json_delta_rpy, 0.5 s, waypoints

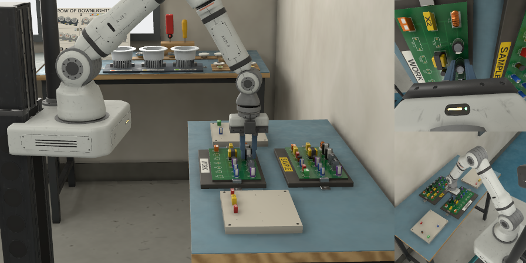R 569 -17 39, 0 0 -100, 99 16 0, 20. Base. Camera 670 -1866 680, -13 95 -29, 99 13 -1

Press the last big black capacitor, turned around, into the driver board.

{"arm": {"position": {"x": 0.0, "y": 0.1, "z": -8.4}, "grip": 0.00}, "base": {"forward": -0.1, "left": 0.0, "turn_left": 0.0}}
